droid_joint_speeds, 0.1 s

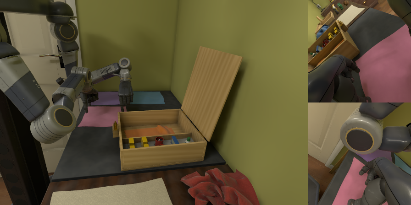R joints 1 38 -89 103 42 -64 -6, 182 164 51, 0 0 -100, -21 98 0, 42, tips 15 8 125, 15 86 126, 6 43 74, -10 41 66, -22 39 60. L joints 45 8 -26 105 44 -111 -80, 361 199 50, 0 -1 -100, -21 98 -1, 42, tips 15 -8 124, 15 -86 126, 6 -44 74, -10 -40 66, -22 -39 59. Torso joints 564. Base. Camera 579 -656 469, -5 91 -40, 100 8 5

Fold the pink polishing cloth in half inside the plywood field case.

[0.05, -0.10, -0.10, -0.13, -0.05, 0.13, -0.09, 0.56, 0.000, 0.000, 0.000, 0.000, 0.000, 0.000, 0.000, 0.000, 0.000, 0.000, 0.000, 0.000, 0.000, 0.000, 0.000, 0.02, -0.15, 0.01, -0.11, -0.12, 0.15, -0.21, 0.56, 0.000, 0.000, 0.000, 0.000, 0.000, 0.000, 0.000, 0.000, 0.000, 0.000, 0.000, 0.000, 0.000, 0.000, 0.000, 0.000, 0.000, 0.000, 0.00]
